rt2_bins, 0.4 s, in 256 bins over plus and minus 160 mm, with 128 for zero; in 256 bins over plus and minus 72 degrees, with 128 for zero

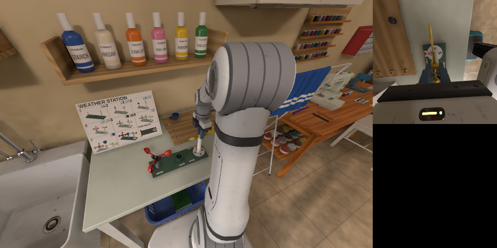R 447 -133 153, 0 0 -100, -100 -5 0, 21. Base. Camera 3 119 660, 71 -27 -65, -36 -93 0

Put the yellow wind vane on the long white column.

0 128 128 127 128 128 128 172 128 128 128
